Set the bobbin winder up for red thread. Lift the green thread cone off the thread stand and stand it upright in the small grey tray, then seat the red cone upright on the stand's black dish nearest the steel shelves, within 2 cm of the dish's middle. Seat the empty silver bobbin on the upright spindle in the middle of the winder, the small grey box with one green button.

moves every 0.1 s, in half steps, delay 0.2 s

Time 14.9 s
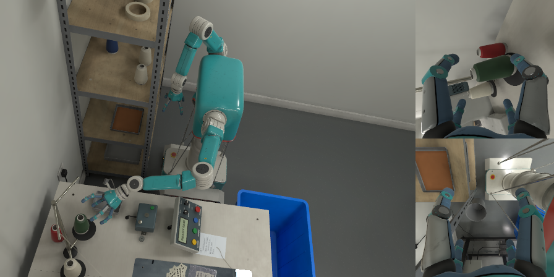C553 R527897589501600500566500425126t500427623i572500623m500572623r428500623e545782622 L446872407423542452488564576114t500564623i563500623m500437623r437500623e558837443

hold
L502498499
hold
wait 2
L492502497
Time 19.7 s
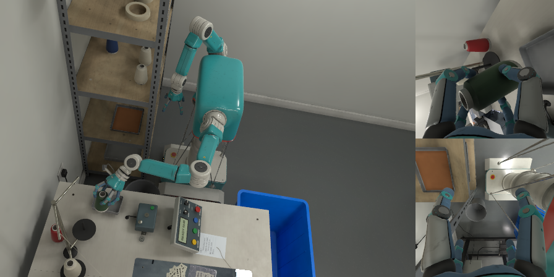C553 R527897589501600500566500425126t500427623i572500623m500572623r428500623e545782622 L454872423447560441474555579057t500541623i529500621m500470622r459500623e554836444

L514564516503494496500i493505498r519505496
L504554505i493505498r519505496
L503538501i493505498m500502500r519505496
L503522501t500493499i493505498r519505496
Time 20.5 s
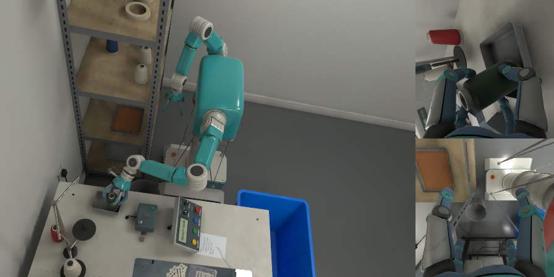C553 R527897589501600500566500425126t500427623i572500623m500572623r428500623e545782622 L461892431456566439469552579057t500540623i529500621m500469622r459500623e552842443

Li493506498r518506496
Lt500495499i494503498r514503497
L502500499t500498500i498502500m500501500r505502500
Lt500501500i501500500m500499500r499500500
Lt500502500i502500500m500498500r498500500
Lt500504500i503500500m500496500r497500500
Lt500504500i504500500m500495500r496500500
Lt500511500i516500501m500484501r489500500
Lt500508500i516500502m500485501r492500500
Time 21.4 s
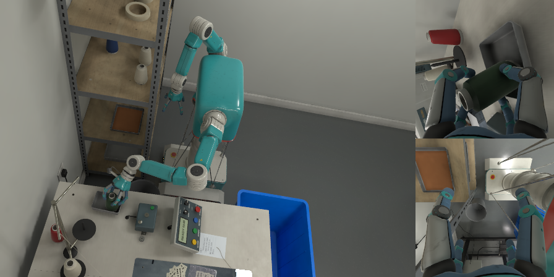C553 R527898589501600500566500425126t500427623i572500623m500572623r428500623e545782622 L461892431456566439469552579060t500542623i531500621m500468622r457500623e552842443

Lt500503500i514500501m500487501r497500500
Li508500501
L501496502t500501500i507500500m500494500r499500500
L505488506t500507500i509500500m500491500r494500500
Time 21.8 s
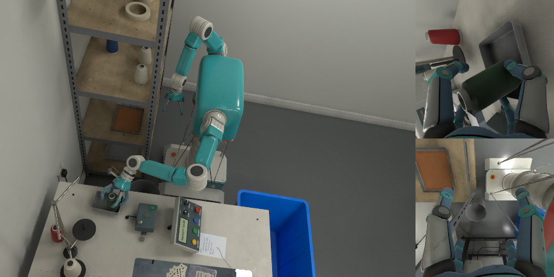C553 R527898589501600500566500425126t500427623i572500623m500572623r428500623e545782622 L461892431456566439469552579083t500551623i544500623m500455623r449500623e552842443

L511476515i508500500
L521460526m500495500r495500500
L526446536
L528436542
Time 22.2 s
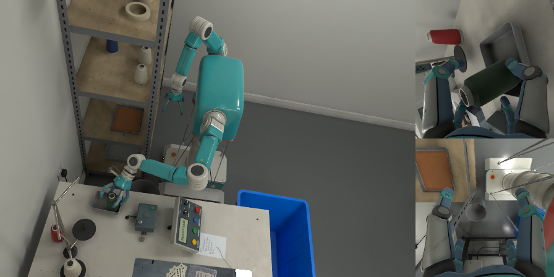C553 R527898589501600500566500425126t500427623i572500623m500572623r428500623e545782622 L462891432456566439469552579094t500554623i553500623m500447623r447500623e553841443

L521436541t500497500i498500500m500502500r502500500
L496442533496502502500
L465452521491502504500
L434462509488502508500
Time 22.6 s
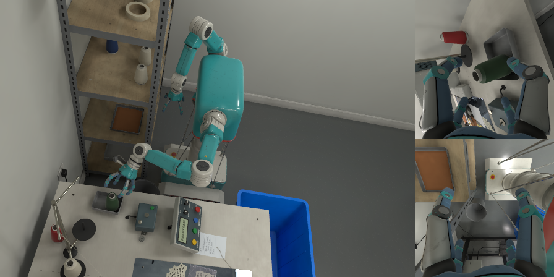C553 R527897589501600500566500425126t500427623i572500623m500572623r428500623e545782622 L467878441456566439469552579099t500557623i556500623m500444623r444500623e556833444

L412466501485504509500
L410476491483504510500
L415486478480500514500
L421498460477498517500
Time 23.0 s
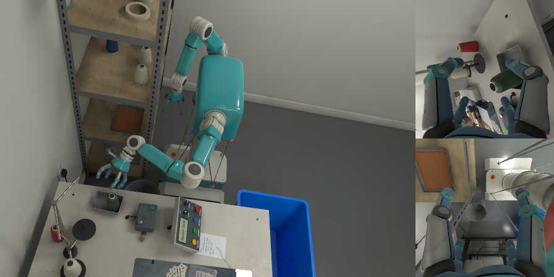C553 R527897589501600500566500425126t500427623i572500623m500572623r428500623e545782622 L454869443452558435468557575095t500554623i555500623m500445623r445500623e545843445

L430508445475498518500
L447512448477496517500
L460514457482496513500e480518514
L465514463484496512500e475484514
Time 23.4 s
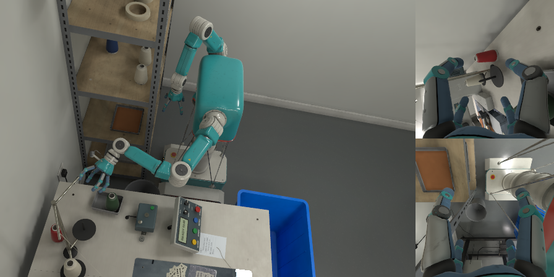C553 R527898589501600500566500425126t500427623i572500623m500572623r428500623e545782622 L437868435447542426460565565095t500554623i555500623m500445623r446500623e533852450

L469512466484496512500e470458516
L475512465485494511500e470450521
L481512465485492509500e464454528
L482516466485492509500e454470535
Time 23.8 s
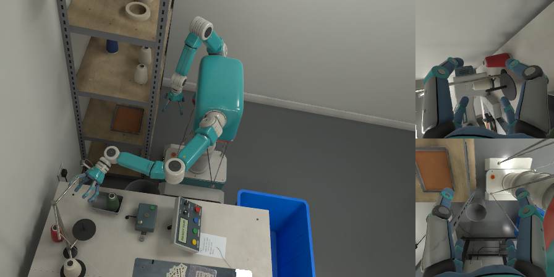C553 R527898589501600500566500425126t500427623i572500623m500572623r428500623e545782622 L428871426447527420452569555095t500554623i555500623m500445623r446500623e527850454

L475524461481490511500e445492548
L469526453475486514500e431522565
L472520458477488513500e436542565
L479516470482490508500
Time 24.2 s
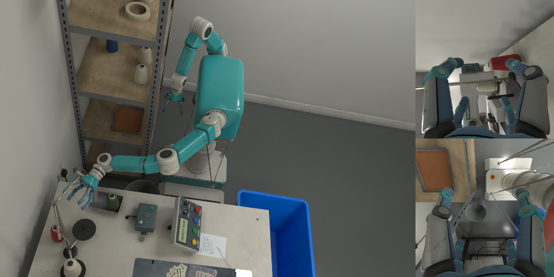C553 R527898589501600500566500425126t500427623i572500623m500572623r428500623e545782622 L423875418451512414443570543095t500554623i555500623m500445623r446500623e517844461

L491510480489494505500
hold
L501498497
hold
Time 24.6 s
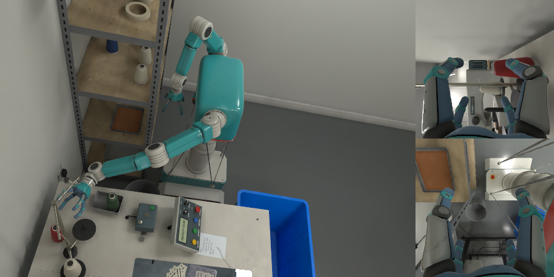C553 R527898589501600500566500425126t500427623i572500623m500572623r428500623e545781622 L418879411457497410435571529095t500554623i555500623m500445623r446500623e507853473

hold
hold
hold
hold
R502502499e502506499 Le498496501
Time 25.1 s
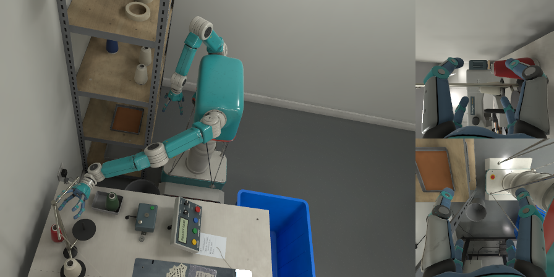C553 R527898589501600500566500425126t500427623i572500623m500572623r428500623e545781622 L418879411457497410435571528095t500554623i555500623m500445623r446500623e507854474

R502506499e503510496
R501510502e503512496 L503494501e500500496
R501512502e503514496 Le501500493
R502516499e503520496 Le502502490
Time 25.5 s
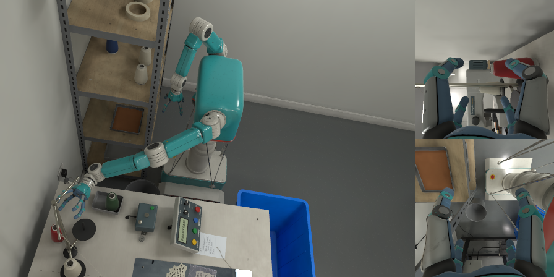C553 R527899589501600500566500425126t500427623i572500623m500572623r428500623e545783621 L418879411457497410435571528095t500554623i555500623m500445623r446500623e507853474

R502520499e503524496 Le502504490
R502522499e501526497 Le504506489
R503526501e501528497 L502494499e504508489
R502528499e501530497 Le504508489
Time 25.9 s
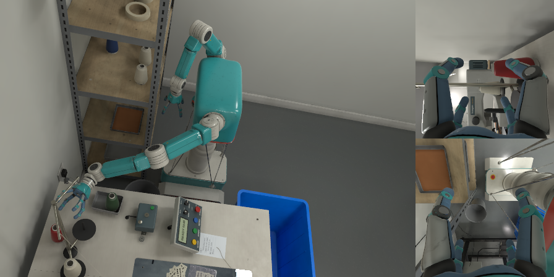C553 R527903589501600500566500425126t500427623i572500623m500572623r428500623e546786621 L418879411457497410435571528095t500554623i555500623m500445623r446500623e507853472

R500532500e501534497 Le504510489
R500534500e501536497 Le507512490
R503536501e499538498 L502494499e506514489
R502536499e499538498 Le506516489
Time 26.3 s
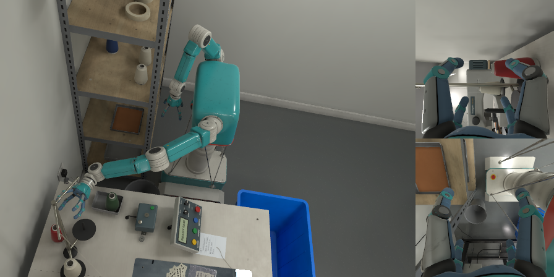C553 R527911589501600500566500425126t500427623i572500623m500572623r428500623e546793620 L418879411457497410435571528095t500554623i555500623m500445623r446500623e508855469

R502538499e498540496 Le506518489
R502540499e497542495 Le507518490
R503542501e496542495 Le505518491
R503544501499500498500e490544498 Le505520491
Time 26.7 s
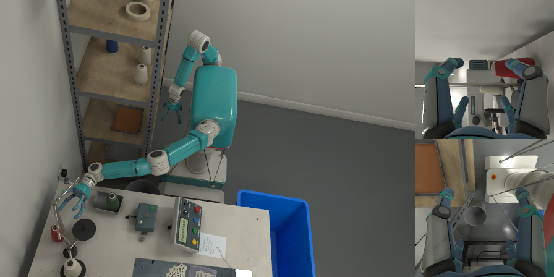C553 R527919589501600500566500425126t500427623i572500623m500572623r428500623e546801619 L418878411457497410435571528095t500554623i555500623m500445623r446500623e510858466

R500544500e484544503 Le505522491
R500544500e477544508 Le505522491
R502540499e476544511 L500496500e504524494
R502540499e475544512 Le504526494
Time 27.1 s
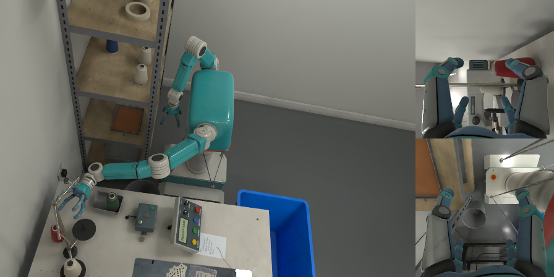C553 R527930589502600500566499425126t500427623i572500623m500572623r428500623e544811619 L418878411457497410435571528095t500554623i555500623m500445623r446500623e511862464

R500540500e475544512 Le504526494
R501538502e475544512 Le506526493
R501536502e476542511 Le504526494
R502536499e478542510 Le502528495
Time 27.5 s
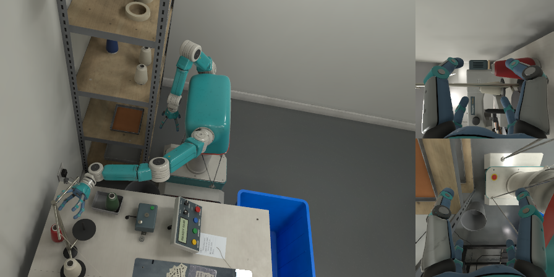C553 R527939589502600500566499425126t500427623i572500623m500572623r428500623e538820622 L418878411457497410435571529095t500554623i555500623m500445623r446500623e512867463

R502536499e476544511 Le502530495
R500534500e475544514 Le502530495
R500534500e475544514 Le500530496
R503532501e476544516 Le500532496
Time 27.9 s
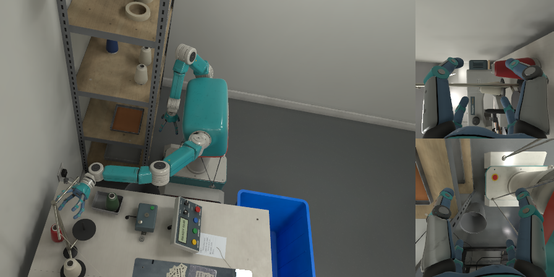C553 R527947589502600500566499425126t500427623i572500623m500572623r428500623e533829624 L418879411457497410435571529095t500554623i555500623m500445623r446500623e513873461

R503528501501500502500e478540515 L502498499e500532496
R502524499e480536509 Le498528496
R502522499e481530507 Le497522499
R500520500e483528506 Le497518499
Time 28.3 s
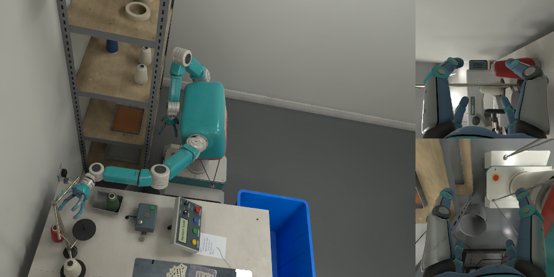C553 R527954589501600500566500425126t500427623i572500623m500572623r428500623e528838628 L418879411457497410435571529095t500554623i555500623m500445623r446500623e514880460

R500518500e485524505 Le497516499
R502514499e488520503 L500500500
R503510501e492514502
R501506502e494510501
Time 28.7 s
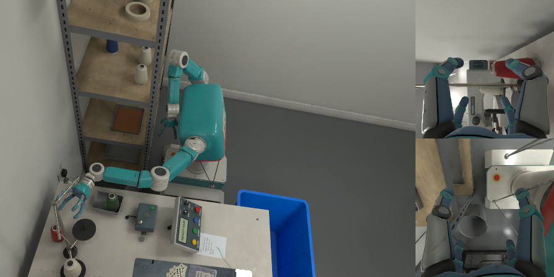C553 R527959589501600500566500425126t500427623i572500623m500572623r428500623e524844629 L418879411457497410435571529095t500554623i555500623m500445623r446500623e514884460

R502502499e496506500
R502500499e497504499
Re499502498
hold
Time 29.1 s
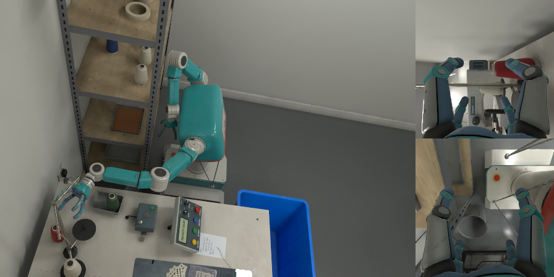C553 R527960589501600500566500425126t500427623i572500623m500572623r428500623e523846630 L418879411457497410435571529095t500554623i555500623m500445623r446500623e513885459

hold
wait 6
L498498492
L495500480498500501500
L492504464
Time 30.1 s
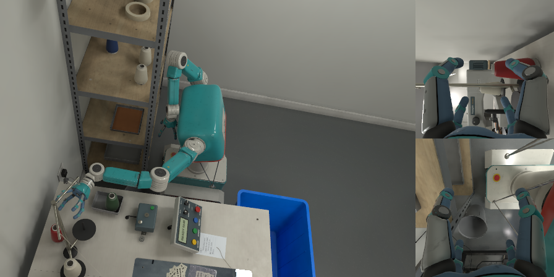C553 R527960589501600500566500425126t500427623i572500623m500572623r428500623e523847630 L418879411457497410435571529095t500554623i555500623m500445623r446500623e513885459

L489506452
L483506450
L482508451
L484508457
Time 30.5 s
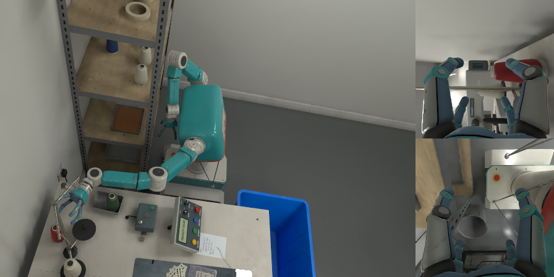C553 R527960589501600500566500425126t500427623i572500623m500572623r428500623e523847630 L416880404457496410435571528095t500554623i555500623m500445623r446500623e511887461

L487506464
L490504474
L493502481
L497500488
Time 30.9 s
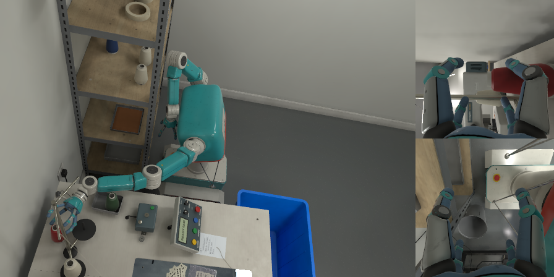C553 R527960589501600500566500425126t500427623i572500623m500572623r428500623e523847630 L412882394457496410435571528095t500554623i555500623m500445623r446500623e504890465

hold
hold
L502496499
hold
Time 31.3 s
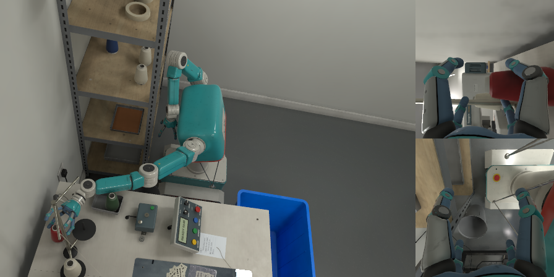C553 R527960589501600500566500425126t500427623i572500623m500572623r428500623e523847630 L411883392457496410435571528095t500554623i555500623m500445623r446500623e501892467

hold
L502498499
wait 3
Lt500493500i492500500m500508500r508500500
Lt500490500i488500500m500511500r512500500
Lt500490500i488500500m500511500r512500500
Lt500493500i488500500m500512500r512500500
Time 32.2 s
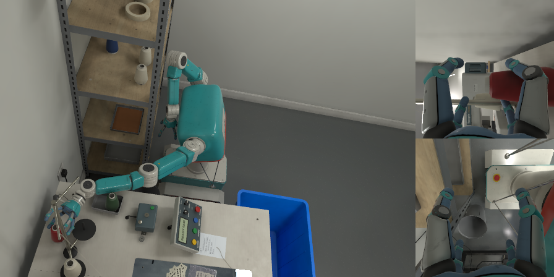C553 R527960589501600500566500425126t500427623i572500623m500572623r428500623e523847630 L411883391457496410435571528095t500554623i555500623m500445623r446500623e500892468

Lt500496500i488500500m500512500r512500500
Lt500496500i489500500m500512500r511500500
Lt500489500i495500500m500505500r505500500
Lt500499500r501500499
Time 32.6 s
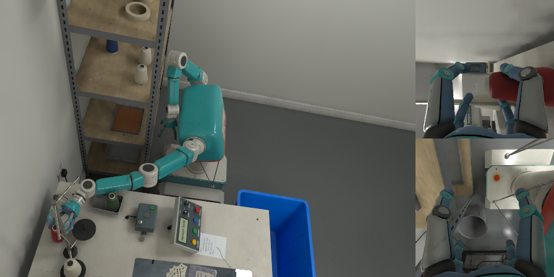C553 R527960589501600500566500425126t500427623i572500623m500572623r428500623e523847630 L411883391457496410435571528069t500543623i539500623m500460623r461500623e500892468

Lt500494499i492500497m500508497r510500497
Lt500490497i483500494m500517494r522500493
Lt500483496i478500492m500523492r526500492
Li484500494m500516494r522500493
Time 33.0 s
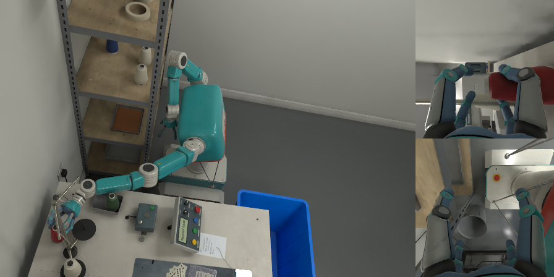C553 R527960589501600500566500425126t500427623i572500623m500572623r428500623e523847630 L411883391457496410435571528061t500541623i533500623m500467623r463500623e500892468

Lt500480495i489500496m500511496r522500493
Li496500499m500504499
hold
hold
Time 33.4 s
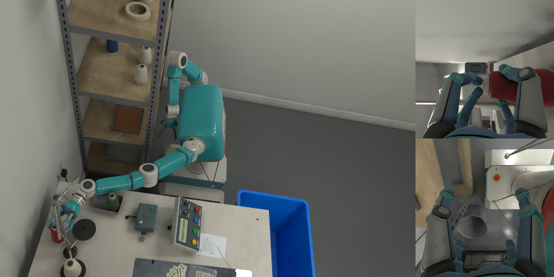C553 R527960589501600500566500425126t500427623i572500623m500572623r428500623e523847630 L411883391457496410435571528040t500541623i513500616m500487616r468500622e500892468

L503494501
L502490504
L502486510
L502484514
L505484520i500500501r521501493
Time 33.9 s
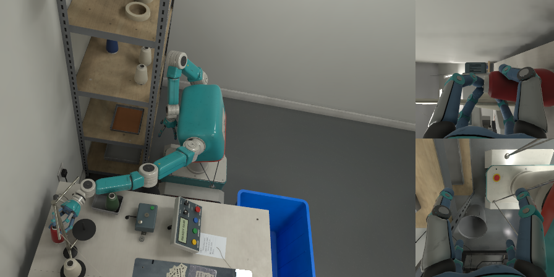C553 R527960589501600500566500425126t500427623i572500623m500572623r428500623e523847630 L411882392457496410435571528039t500541623i512500616m500488616r468500622e501892468

L506486526r521502493
L506488526r521502493
L505488520r521502493
L501492513r521502493
